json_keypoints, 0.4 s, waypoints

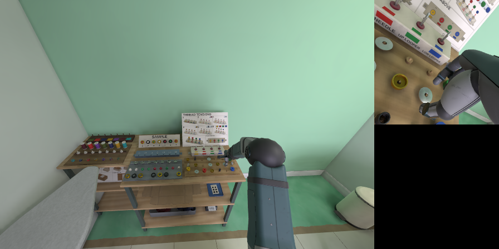R 693 -51 43, 0 0 -100, 99 -10 0, 26, tips 15 18 125, 15 75 126, 6 43 74. Camera 29 180 764, 85 7 -52, 8 -100 0
{"arm": {"points": [693.8, -51.1, 162.7, 670.8, -48.9, 42.8, 716.1, -53.6, 42.6], "thumb": [15.3, 18.5, 124.5], "index": [15.5, 74.7, 125.6], "middle": [6.0, 43.4, 74.2]}}

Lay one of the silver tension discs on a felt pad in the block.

{"arm": {"points": [694.0, -51.5, 143.3, 676.2, -49.8, 23.4, 711.4, -53.4, 23.3], "thumb": [15.4, 25.0, 124.5], "index": [15.5, 65.7, 125.7], "middle": [5.7, 43.7, 74.5]}}
